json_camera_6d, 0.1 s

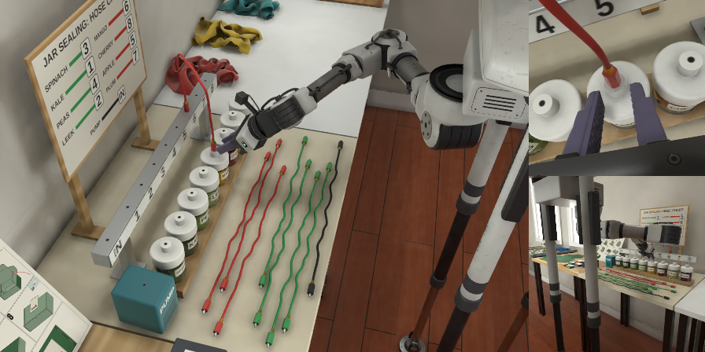R -103 -80 1454, -70 30 64, 34 -65 68, 26. Base. Camera 1896, 0 -73 -69
{"arm": {"position": [-0.103, -0.080, 1.454], "rotation": [-0.625, -0.697, -0.352, 0.342, -0.650, 0.679], "gripper": 0.026}, "base": [0.000, 0.000, 0.000]}

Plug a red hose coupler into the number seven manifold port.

{"arm": {"position": [-0.076, -0.080, 1.455], "rotation": [-0.711, -0.627, -0.319, 0.314, -0.688, 0.654], "gripper": 0.026}, "base": [0.000, 0.000, 0.000]}
